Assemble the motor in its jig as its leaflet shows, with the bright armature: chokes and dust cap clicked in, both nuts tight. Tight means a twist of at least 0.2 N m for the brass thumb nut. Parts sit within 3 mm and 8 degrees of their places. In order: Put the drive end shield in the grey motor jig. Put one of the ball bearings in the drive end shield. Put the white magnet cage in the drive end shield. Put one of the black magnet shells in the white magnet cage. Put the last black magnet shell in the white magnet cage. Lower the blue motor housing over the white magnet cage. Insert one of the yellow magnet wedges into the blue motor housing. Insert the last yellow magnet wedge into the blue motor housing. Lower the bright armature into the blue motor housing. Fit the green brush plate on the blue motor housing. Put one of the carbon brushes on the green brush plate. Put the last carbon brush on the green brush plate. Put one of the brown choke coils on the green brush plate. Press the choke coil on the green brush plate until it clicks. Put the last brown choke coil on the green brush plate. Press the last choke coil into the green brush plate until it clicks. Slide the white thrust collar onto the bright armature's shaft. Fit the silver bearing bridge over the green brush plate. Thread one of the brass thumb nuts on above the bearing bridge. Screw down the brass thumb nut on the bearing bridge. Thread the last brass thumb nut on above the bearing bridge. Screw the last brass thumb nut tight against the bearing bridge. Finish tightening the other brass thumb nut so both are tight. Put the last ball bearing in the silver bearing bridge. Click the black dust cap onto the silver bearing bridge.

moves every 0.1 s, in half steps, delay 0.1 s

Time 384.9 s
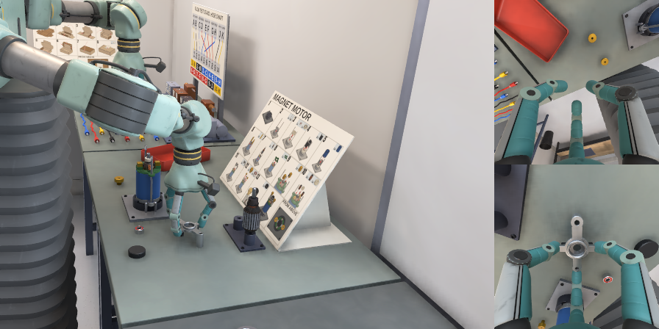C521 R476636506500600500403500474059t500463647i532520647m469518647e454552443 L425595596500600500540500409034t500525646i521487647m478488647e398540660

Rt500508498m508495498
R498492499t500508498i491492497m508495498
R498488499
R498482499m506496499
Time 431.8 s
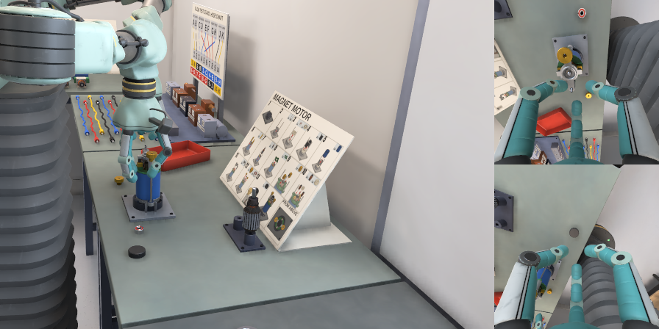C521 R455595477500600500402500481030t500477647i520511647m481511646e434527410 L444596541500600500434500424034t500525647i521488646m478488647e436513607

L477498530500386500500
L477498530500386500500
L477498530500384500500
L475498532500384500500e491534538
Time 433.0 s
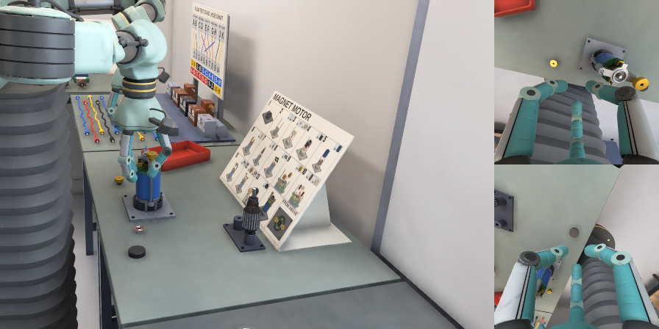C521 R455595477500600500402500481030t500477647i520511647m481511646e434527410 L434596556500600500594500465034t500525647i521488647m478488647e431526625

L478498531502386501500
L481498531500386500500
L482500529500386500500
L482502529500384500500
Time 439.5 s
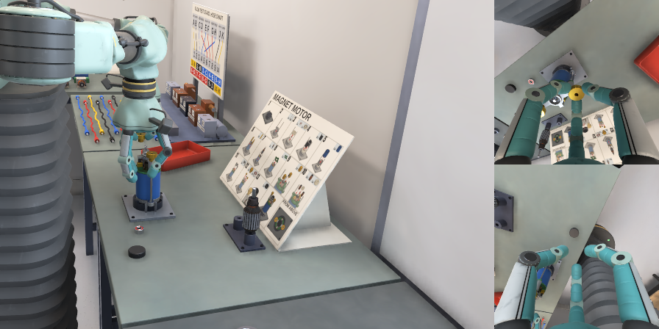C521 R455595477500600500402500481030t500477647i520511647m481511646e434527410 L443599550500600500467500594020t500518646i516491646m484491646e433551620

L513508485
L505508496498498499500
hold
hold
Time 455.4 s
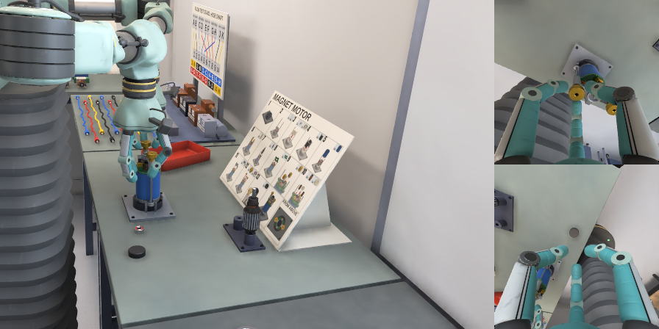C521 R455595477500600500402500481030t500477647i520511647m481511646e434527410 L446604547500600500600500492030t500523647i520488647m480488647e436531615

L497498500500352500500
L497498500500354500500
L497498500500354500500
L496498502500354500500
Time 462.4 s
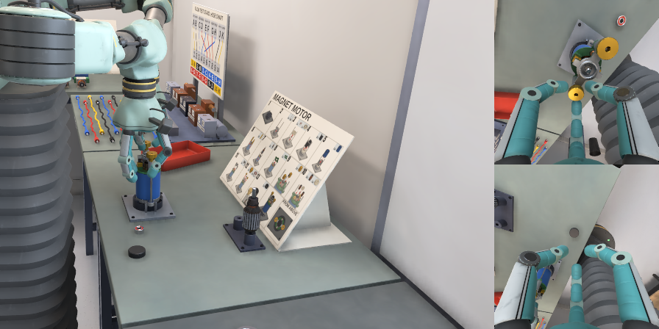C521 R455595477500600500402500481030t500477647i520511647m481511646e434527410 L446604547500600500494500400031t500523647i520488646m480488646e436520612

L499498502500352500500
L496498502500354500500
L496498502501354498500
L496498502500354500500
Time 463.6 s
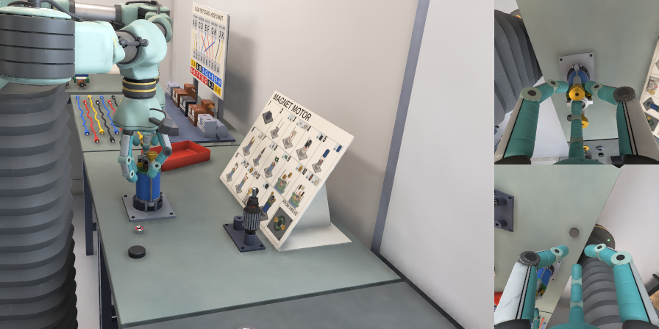C521 R455595477500600500402500481030t500477647i520511647m481511646e434527410 L446604547500600500566500575031t500523647i520488646m480488646e436539616

L499498502500352500500t500496500i497502500m503502500
L497498500500352500500t500495500m504502500
L497498500500360500500t500495500i497502500m504502500
L496498502500398500500t500495500i496502500m504502500
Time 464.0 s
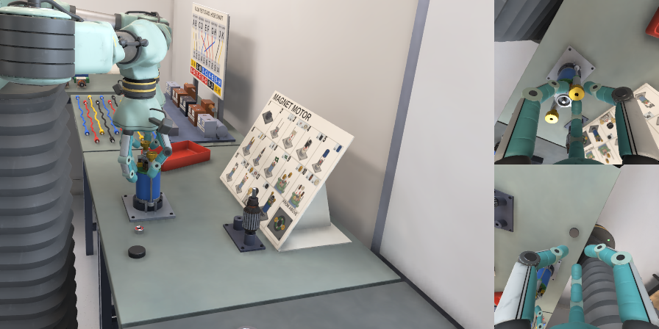C521 R455595477500600500402500481030t500477647i520511647m481511646e434527410 L446604547500600500490500599026t500520647i518489646m482490646e435547616

Lt500500499i496502500m504502500
Lt500498499i499501499m501501499
L497498500500494500500t500495498i495503497m505504497
Lt500493498i494504497m507505496
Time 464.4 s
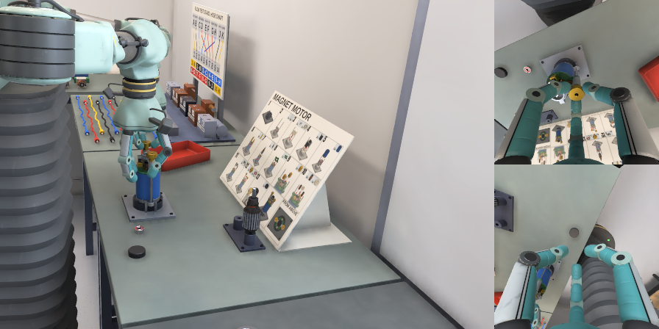C521 R455595477500600500402500481030t500477647i520511647m481511646e434527410 L446604547500600500448500585022t500519647i516491647m484490647e434551616

Lt500495498i495502498m506504497
L497496500500524500500
L497498500500568500500
L497498500500610500500m506504497
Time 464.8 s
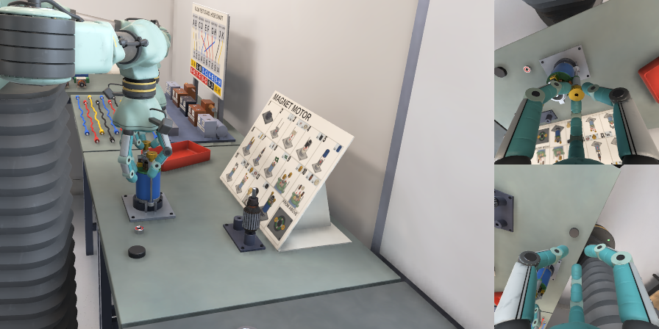C521 R455595477500600500402500481030t500477647i520511647m481511646e434527410 L446604547500600500453500588021t500518647i516490646m484490646e435550616

L497498500500634500500
L499496502500644500500
L499498502498646499500t500494498i495503498m507504497
L497498500498648499500i494504497m508504496
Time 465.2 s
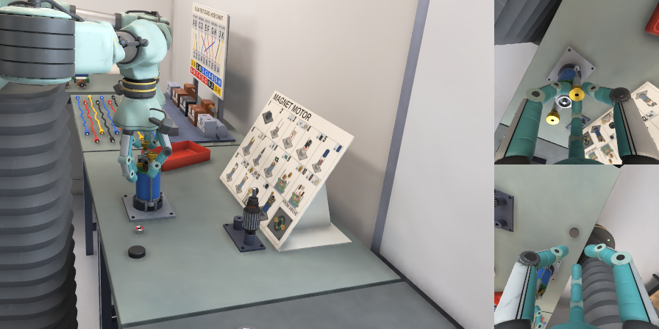C521 R455595477500600500402500481030t500477647i520511647m481511646e434527410 L446604547500600500513500599021t500518647i515491646m484491646e435544616

L497498500500648500500t500493497
L497496500500648500500i493504497
L497496500500646500500
L497498500500646500500
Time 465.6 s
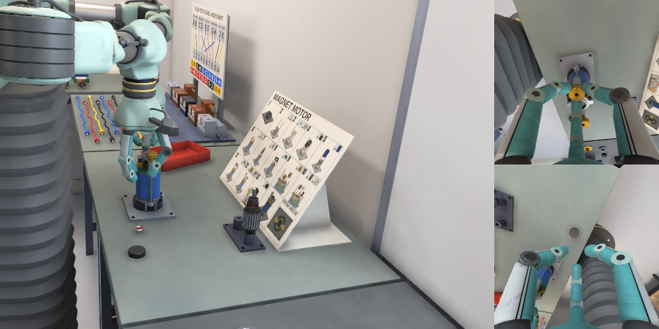C521 R455595477500600500402500481030t500477647i520511647m481511646e434527410 L446604547500600500588500548020t500518646i516491646m485491646e436535616

L497498500500648500500
L496498502500648500500
L496498502500648500500
L496498502500646500500
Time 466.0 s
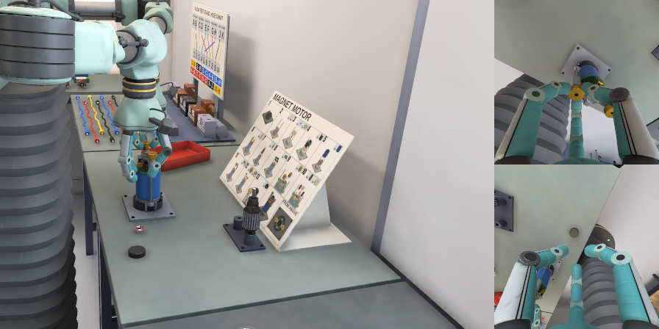C521 R455595477500600500402500481030t500477647i520511647m481511646e434527410 L446604547500600500598500478020t500518646i516491646m485491646e436529615

L497498500500646500500
L496496502500646500500
L496498502500648500500
L496498502500648500500
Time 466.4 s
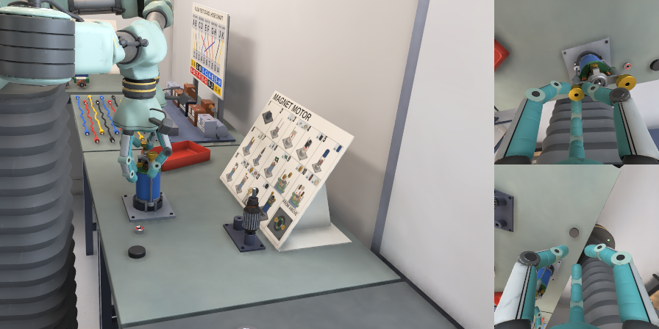C521 R455595477500600500402500481030t500477647i520511647m481511646e434527410 L446604547500600500551500414020t500518646i516491646m485490646e436523613

L496498502499648502500
L498498503500648500500
L499498502500648500500
L497498500500648500500
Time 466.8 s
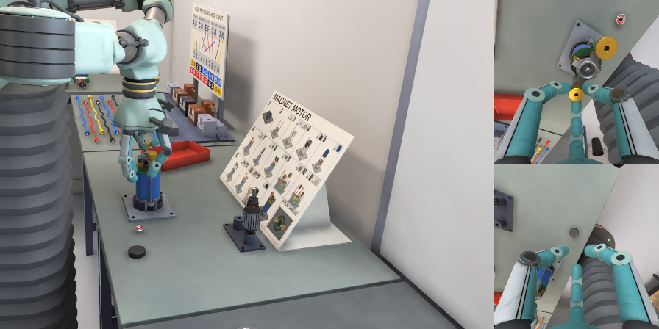C521 R455595477500600500402500481030t500477647i520511647m481511646e434527410 L446604547500600500471500404020t500518646i516491646m485490646e436518611

L497498500500646500500
L497498500500646500500
L498498503500648500500
L499498502500648500500
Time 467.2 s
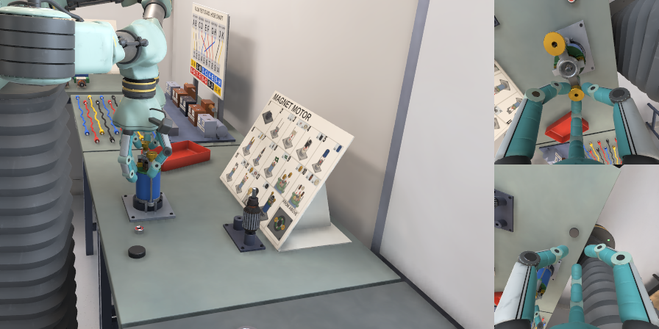C521 R455595477500600500402500481030t500477647i520511647m481511646e434527410 L446604547500600500406500466020t500517646i515490646m484490646e436512608

L499498502500648500500
L499498502500648500500
L499498502500648500500
L497498500500622500500t500497499i497503498m504502498
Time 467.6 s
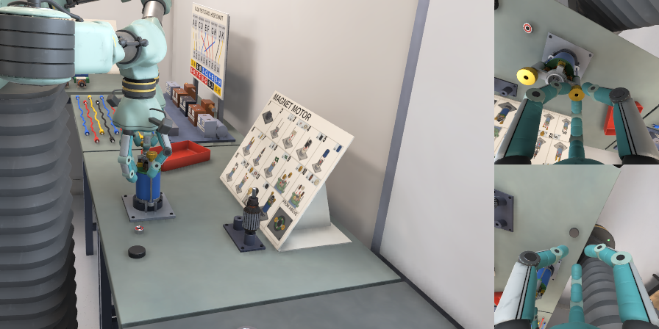C521 R455595477500600500402500481030t500477647i520511647m481511646e434527410 L446604547500600500407500537020t500518646i515490646m484491646e435509607

L497498500500578500500t500499500i500499500m500499500
Lt500501500i501499500m499499500
Lt500503500i502499500m498499500
Lt500503500i503499500m497498500
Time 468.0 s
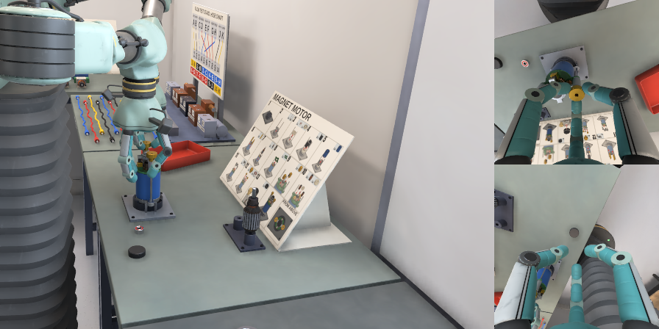C521 R455595477500600500402500481030t500477647i520511647m481511646e434527410 L446604547500600500439500579023t500519647i516490646m483490646e435508606

hold
Lt500502500i502499500m499499500
hold
Li501500500
Li501500500
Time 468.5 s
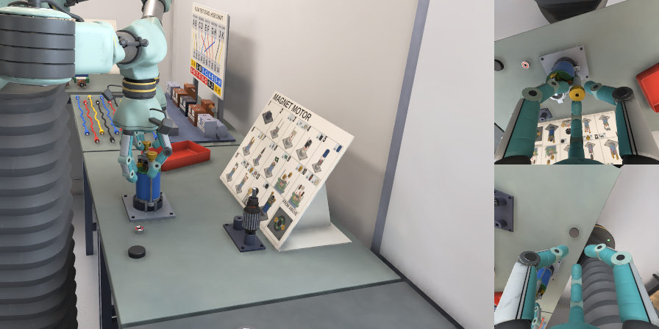C521 R455595477500600500402500481030t500477647i520511647m481511646e434527410 L446604547500600500440500580030t500523647i519488646m480488646e435508605

hold
Lm499500500
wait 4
L498498503
hold
hold
L496498502500456500500
L496498502500410500500
L496498502500372500500
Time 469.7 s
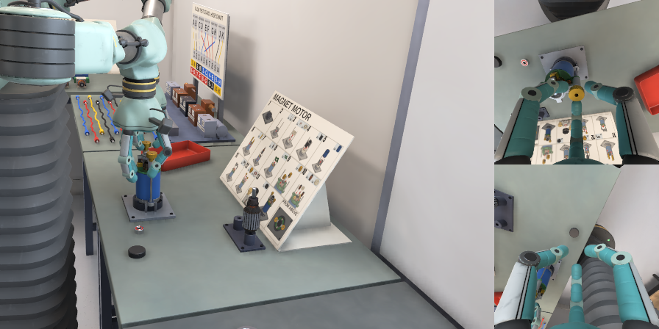C521 R455595477500600500402500481030t500477647i520511647m481511646e434527410 L446604547500600500426500567030t500523647i520488646m479488646e435508606

L498496503500358500500
L498498503500354500500
L499498502500352500500
L497498500501352498500
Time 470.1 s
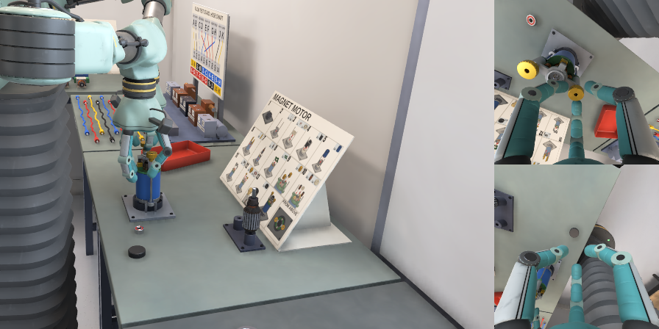C521 R455595477500600500402500481030t500477647i520511647m481511646e434527410 L446604547500600500400500494031t500523647i520488646m479488646e436512608

L497496500501352498500
L496498502501354498500
L496496502498354499500
L498498503498352499500
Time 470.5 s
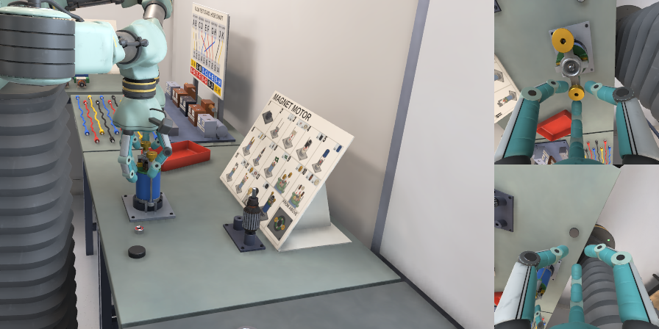C521 R455595477500600500402500481030t500477647i520511647m481511646e434527410 L446604547500600501429500429031t500523647i520488646m479488646e436515609

L498498503498352499500
L498498503500352500500
L497498500500354500500
L497498500500354500500
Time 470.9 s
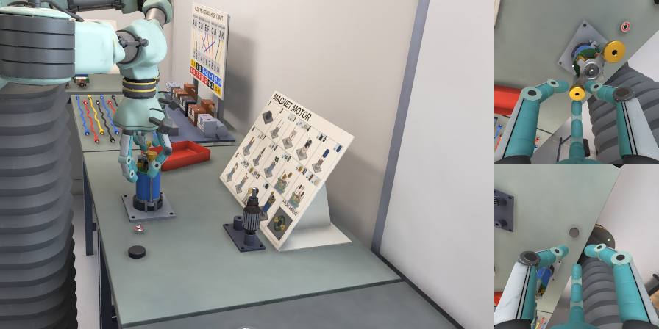C521 R455595477500600500402500481030t500477647i520511647m481511646e434527410 L446604547500600500504500400031t500523647i520488646m479488646e436520612

L497498500500352500500
L496498502500352500500
L498498503500352500500
L498498503500354500500
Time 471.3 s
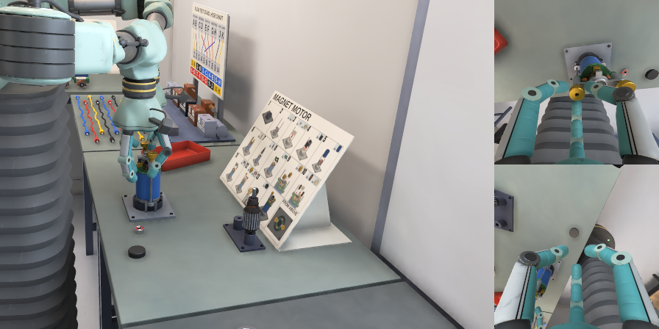C521 R455595477500600500402500481030t500477647i520511647m481511646e434527410 L446604547500600500576500435031t500523647i520488646m479488646e436525614

L498496503500354500500
L497496500500352500500
L497498500500352500500
L497498500500352500500
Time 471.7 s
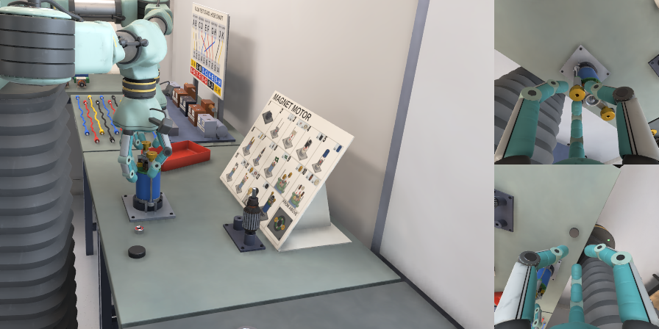C521 R455595477500600500402500481030t500477647i520511647m481511646e434527410 L446604547500600500597500523031t500523647i520488646m479488646e436534616

L496498502500354500500
L496498502500354500500
L496498502500352500500
L498498503500352500500
